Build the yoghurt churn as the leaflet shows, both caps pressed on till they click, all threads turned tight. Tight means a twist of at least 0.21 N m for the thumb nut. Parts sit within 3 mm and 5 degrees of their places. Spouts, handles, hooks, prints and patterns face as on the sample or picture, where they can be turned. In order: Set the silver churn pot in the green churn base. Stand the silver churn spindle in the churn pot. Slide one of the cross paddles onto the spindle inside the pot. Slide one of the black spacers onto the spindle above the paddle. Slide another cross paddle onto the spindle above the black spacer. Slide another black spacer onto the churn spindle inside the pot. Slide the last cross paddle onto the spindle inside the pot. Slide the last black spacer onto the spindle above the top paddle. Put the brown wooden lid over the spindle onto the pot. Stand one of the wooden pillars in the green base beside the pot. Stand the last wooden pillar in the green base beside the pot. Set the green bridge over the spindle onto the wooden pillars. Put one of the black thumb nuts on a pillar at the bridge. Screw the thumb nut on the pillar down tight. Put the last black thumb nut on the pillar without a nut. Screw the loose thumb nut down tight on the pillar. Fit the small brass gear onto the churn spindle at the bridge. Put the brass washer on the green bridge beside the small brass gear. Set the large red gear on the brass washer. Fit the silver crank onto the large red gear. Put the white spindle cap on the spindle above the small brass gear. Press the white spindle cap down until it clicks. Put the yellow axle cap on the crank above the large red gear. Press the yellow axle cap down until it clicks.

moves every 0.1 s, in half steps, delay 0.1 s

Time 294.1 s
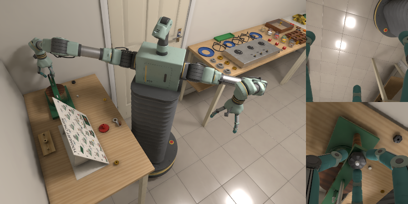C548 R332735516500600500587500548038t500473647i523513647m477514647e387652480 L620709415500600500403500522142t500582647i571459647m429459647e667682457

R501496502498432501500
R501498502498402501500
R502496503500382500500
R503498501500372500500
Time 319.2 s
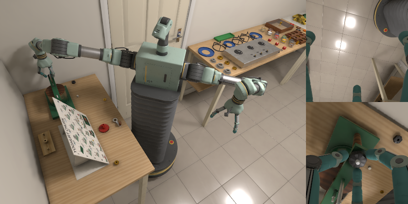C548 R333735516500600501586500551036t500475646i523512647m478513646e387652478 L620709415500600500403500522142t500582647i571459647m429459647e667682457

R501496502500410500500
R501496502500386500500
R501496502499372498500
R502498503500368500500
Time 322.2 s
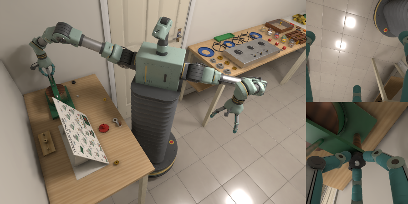C548 R333735516500600500449500586025t500480646i518510646m482511646e389640495 L620709415500600500403500522142t500582647i571459647m429459647e667682457

R501496502500578500500
R501496502500588500500
R503496501500590500500
R501496502500590500500i482491491m515489492
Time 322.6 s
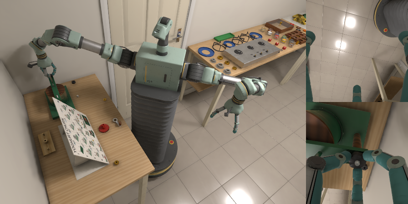C548 R333735516500600500489500599025t500480646i518510646m482511646e389642491 L620709415500600500403500522142t500582647i571459647m429459647e667682457

R501496502500590500500
R503496501500592500500
R503496501500592500500
R503496501500592500500
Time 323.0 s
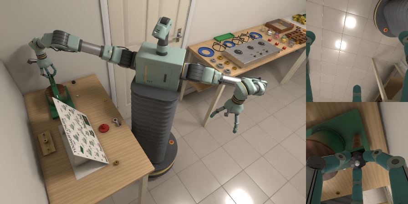C548 R332735516500600500539500592025t500480646i518510646m482511646e388646486 L620709415500600500403500522142t500582647i571459647m429459647e667682457

R503496501500590500500
R503496501500590500500i481492490
R503496501500576500500
hold
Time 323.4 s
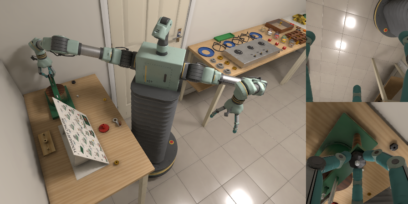C548 R332735516500600500579500561025t500480646i519510646m483511646e387650481 L620709415500600500403500522142t500582647i571459647m429459647e667682457

R503496501500522500500
hold
Rt500513494i480493490m513488492
hold
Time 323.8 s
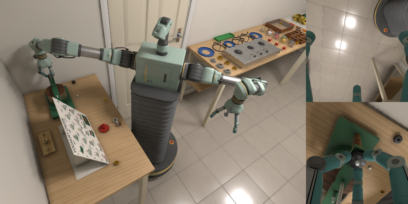C548 R332735516500600500587500549025t500480646i519509646m483512646e387652479 L620709415500600500403500522142t500582647i571459647m429459647e667682457

Rt500510495i485495493m510490494
Rt500503498i495498498m504497498
Rt500499500i501500500m500501500
Rt500498500i502501500m498501500
Rt500497500i502502500m497501500
Rt500496500i503502500m496502500
Rm497501500
R502498503t500497500i502502500
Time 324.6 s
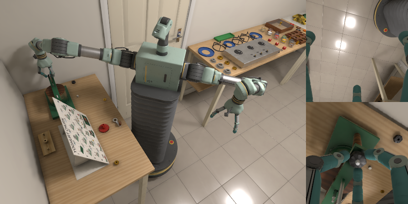C548 R333735516500600500587500549032t500476646i522511647m480513646e387652479 L620709415500600500403500522142t500582647i571459647m429459647e667682457

R502498503500498500500m499500500
R502498503500482500500i500501500m498500501
R502496503500460500500
R501496502498426501500
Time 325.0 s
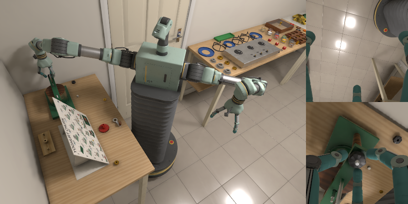C548 R333735516500600500585500552037t500474646i524513647m478514646e387652479 L620709415500600500403500522142t500582647i571459647m429459647e667682457

R501496502498398501500
R503498501500378500500
R501498502500370500500e507468533
R501498502500368500500
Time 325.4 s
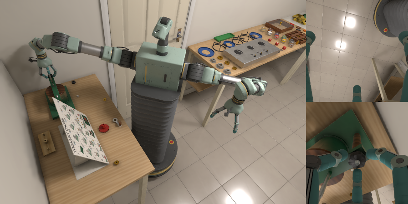C548 R333735516500600500545500589038t500473646i524513647m477514647e388647484 L620709415500600500403500522142t500582647i571459647m429459647e667682457

R501496502500368500500
R501496502500368500500
R501496502500374500500
R502498503500408500500
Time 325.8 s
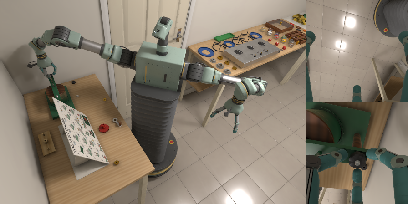C548 R333735516500600500472500596038t500473646i524513647m477514647e388642490 L620709415500600500403500522142t500582647i571459647m429459647e667682457

R501498502
hold
hold
hold
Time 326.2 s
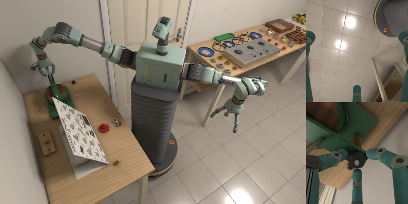C548 R333735516500600500444500583038t500473646i524513647m477514647e389640495 L620709415500600500403500522142t500582647i571459647m429459647e667682457

hold
Rt500504500i495498500m504497500
hold
Rt500504501i495498500m505497500
Rt500504501i495497500m505497500
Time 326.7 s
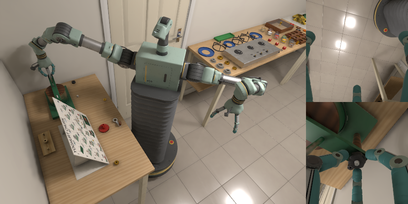C548 R332735516500600500444500583032t500476646i521512647m479512647e389640495 L620709415500600500403500522142t500582647i571459647m429459647e667682457

Rt500505500i495497500m502498500
Rt500503498i496498498m504498498
Rt500508496i490494494m511494494
Rt500510495i486492492m515491492
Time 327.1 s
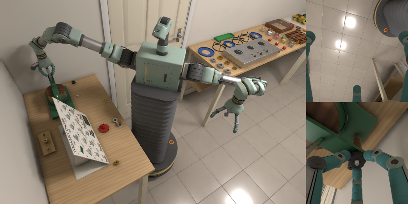C548 R333735516500600500444500583028t500478647i519511647m481511647e389640495 L620709415500600500403500522142t500582647i571459647m429459647e667682457

R503496501498504501500m514492493
R503496501498512501500i488493494
R503496501498526501500
R503496501500540500500m513492494
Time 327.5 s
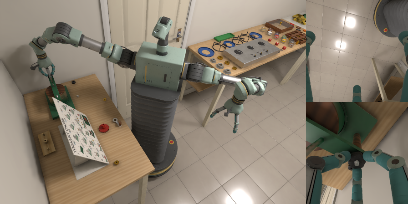C548 R333735516500600500447500585026t500479646i518510646m482511646e389640495 L620709415500600500403500522142t500582647i571459647m429459647e667682457

R503496501500552500500
R501496502500558500500t500510496i485494494m512490494
R500496500500560500500t500512495i482495492m513488493
R501496502500560500500t500513494i480494490m514487491
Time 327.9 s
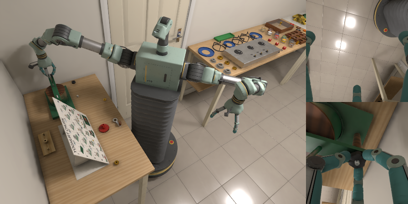C548 R333735516500600500473500596026t500479646i520508647m484512646e389641492 L620709415500600500403500522142t500582647i571459647m429459647e667682457

R501496502500550500500t500514494i479494490m514486491
R501496502500532500500
Ri479495490m514485491
hold
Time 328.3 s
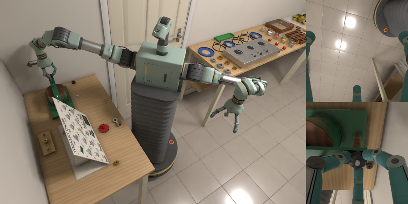C548 R333735516500600500498500600025t500480646i519508646m484513646e388643489 L620709415500600500403500522142t500582647i571459647m429459647e667682457

Rt500513494m513484491
hold
R501496502500504500500i478496490m513483491
R501496502500516500500
R501496502500528500500
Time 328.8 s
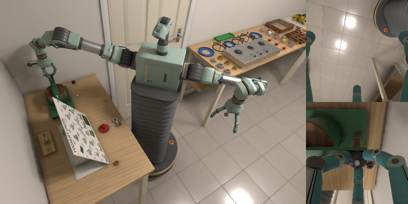C548 R333735516500600500499500600025t500480646i519508646m484512646e388643489 L620709415500600500403500522142t500582647i571459647m429459647e667682457

R501496502501538502500
R501496502501540502500i478497490m513483490
R501496502500530500500
Ri477498490m512482490
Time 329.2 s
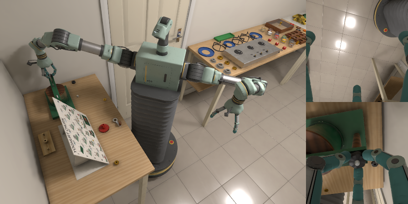C548 R333735516500600500517500598025t500480646i519508646m484512646e388644487 L620709415500600500403500522142t500582647i571459647m429459647e667682457

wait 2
Rt500510496i485495493m512489493
Rt500503499i494500498m503495498
Rt500499500i501501500m499500500
Rt500498500i501502500m498500500
Rt500497500i502502500m497501500
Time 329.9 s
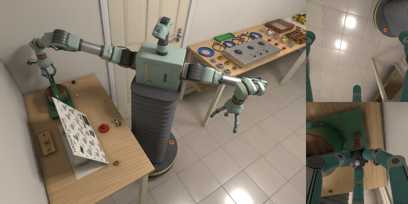C548 R333735516500600500522500598027t500479647i520508647m483514647e388645487 L620709415500600500403500522142t500582647i571459647m429459647e667682457

Rt500496500i503503500m496501500
Rt500495500i504504500m494501500
Ri503504500m495500500
hold
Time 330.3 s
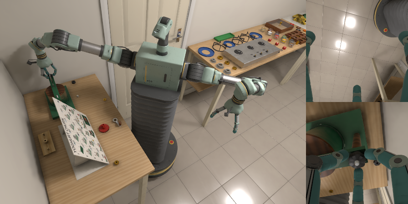C548 R332735516500600500522500598035t500474647i523511647m479515647e388645487 L620709415500600500403500522142t500582647i571459647m429459647e667682457

hold
Ri500501500
hold
R503494501
R503474501
R503450501499502503500
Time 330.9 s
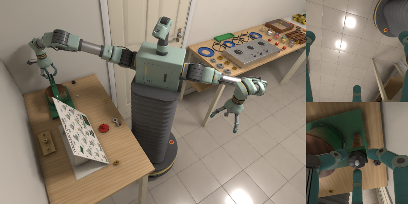C548 R333735516500600500522500597040t500472647i524514647m476515647e388645486 L620709415500600500403500522142t500582647i571459647m429459647e667682457

R508420502499506503500
R518406503500514500500
R536414502500530500500
R552438502500548500500
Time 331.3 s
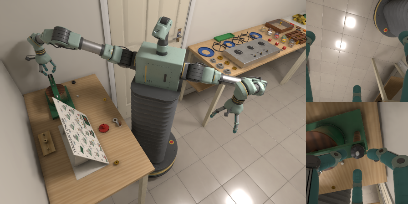C548 R333725516499600500525500597040t500472647i524514647m476515647e391639485 L620709415500600500403500522142t500582647i571459647m429459647e667682457

R560466505500566500500
R562486504500578500500e521496440
R557496507500586500500
R552500507500588500500
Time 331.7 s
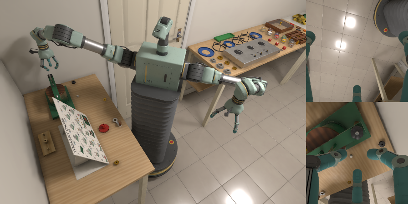C548 R342717516499600500554500584040t500472647i524514647m476515647e395634478 L620709415500600500403500522142t500582647i571459647m429459647e667682457

R546502513500586500500
R543504515500584500500
R539510519500582500500
R537516520500582500500
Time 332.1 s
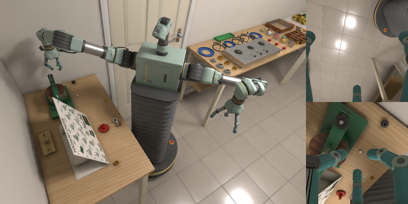C548 R350718517499600501587501549040t500472647i524514647m476515647e397637470 L620709415500600500403500522142t500582647i571459647m429459647e667682457

R535524521500582500500
R535532521501584502500
R534538522501586502500
R533542521501588502500
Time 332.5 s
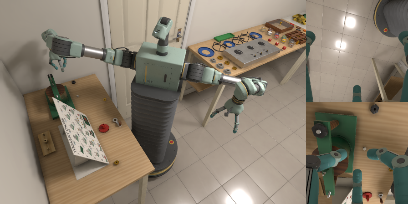C548 R356721520499600501600501504040t500472647i524514647m476515647e395643466 L620709415500600500403500522142t500582647i571459647m429459647e667682457

R531542522501588502500
R529542523501588502500
R524542526499588503500
R519544529500588504500
